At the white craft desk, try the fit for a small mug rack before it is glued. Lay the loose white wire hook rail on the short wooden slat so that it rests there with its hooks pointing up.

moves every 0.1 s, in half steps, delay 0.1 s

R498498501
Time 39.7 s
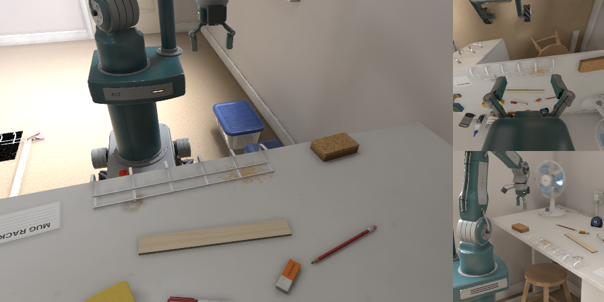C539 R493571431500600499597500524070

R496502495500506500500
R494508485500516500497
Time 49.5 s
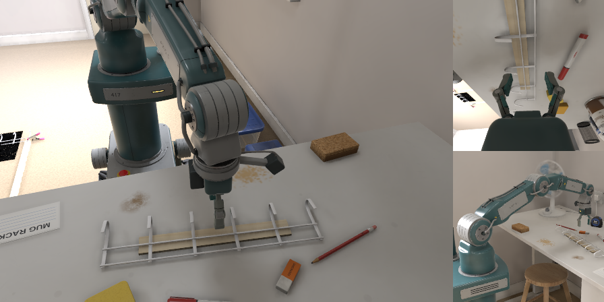C539 R498605341500600500517499401053

hold
hold
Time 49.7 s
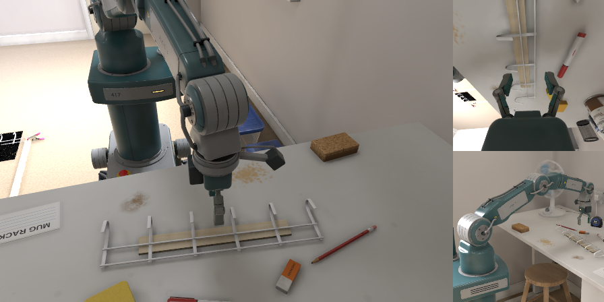C539 R497603341500600500517500401053

R499496502
hold
R499496502500498500500
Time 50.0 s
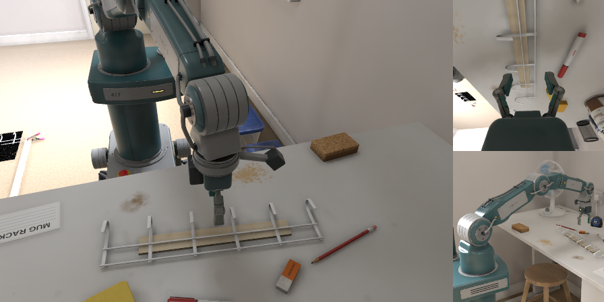C539 R497603341500600500517500401053

hold
R498496501500500500500
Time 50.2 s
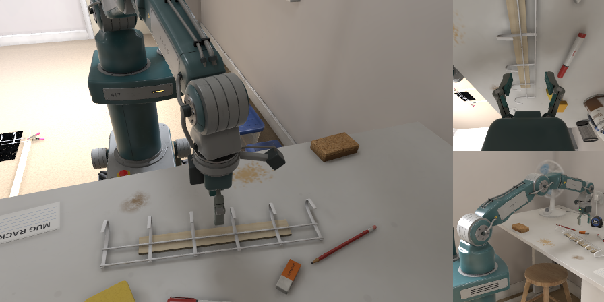C539 R498603341500600500517500402053

hold
hold
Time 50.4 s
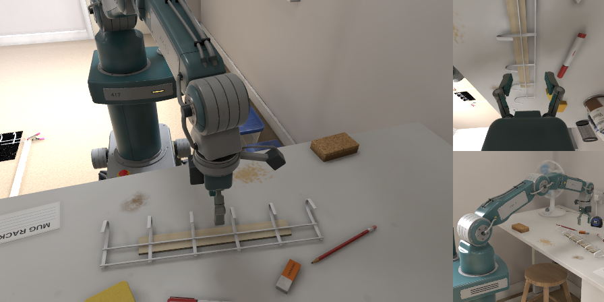C539 R498603341500600500518500402053

hold
hold
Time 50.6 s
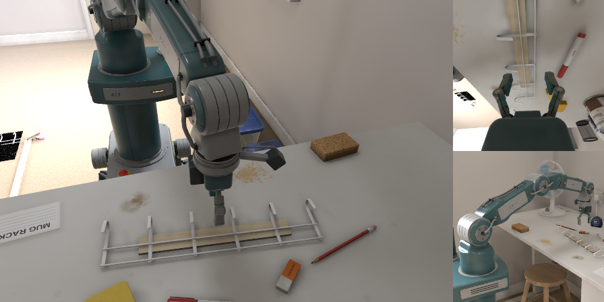C539 R498603341500600500517500402053

hold
hold
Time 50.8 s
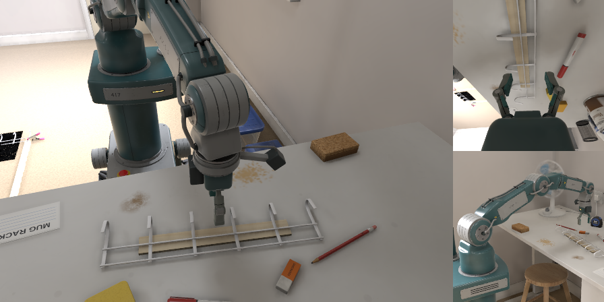C539 R498603341500600500517500402053

hold
hold
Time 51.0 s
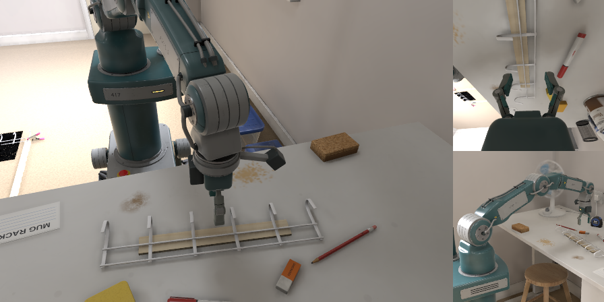C539 R498603341500600500517500402053

done
